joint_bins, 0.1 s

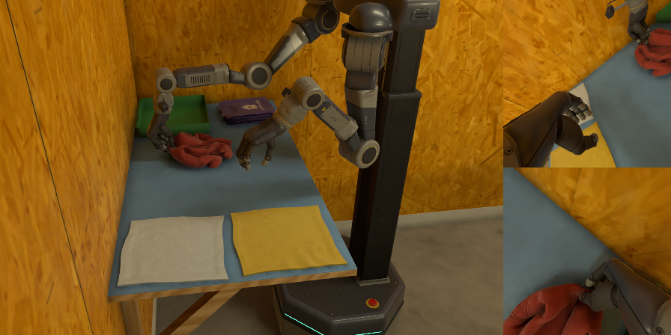R joints -19 61 18 30 -17 -81 10, 619 -58 837, -47 0 -88, 88 0 -47, 0, tips 15 39 125, 22 51 126, 5 50 126, -13 47 122, -28 49 109. L joints 63 -2 -41 135 14 -93 -17, 378 260 944, 9 0 -100, -100 0 -9, 35, tips 15 -22 124, 21 -72 126, 4 -72 126, -13 -72 121, -28 -74 109. Torso joints 600. Base. Camera 543 1350 1564, -12 -86 -50, -99 14 -1

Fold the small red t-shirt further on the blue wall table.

128 127 128 128 128 129 128 0 128 128 128 128 128 128 128 128 128 128 128 128 128 128 128 128 128 128 128 128 128 128 94 128 128 128 128 128 128 128 128 128 128 128 128 128 128 128 128 128 128 128
